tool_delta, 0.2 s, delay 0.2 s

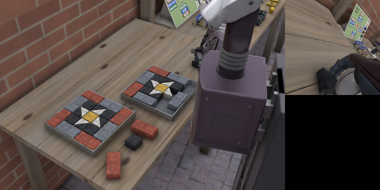R 287 972 1387, 0 100 0, -11 0 99, 27, tips 13 18 105, 19 58 105, 5 58 105, -8 34 51, -17 33 46. Base. Camera 1002, 0 65 76, 100 0 0

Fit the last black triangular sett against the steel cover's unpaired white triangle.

R502498462500500497485t501514497i499493498m500493498r500500497l500501498
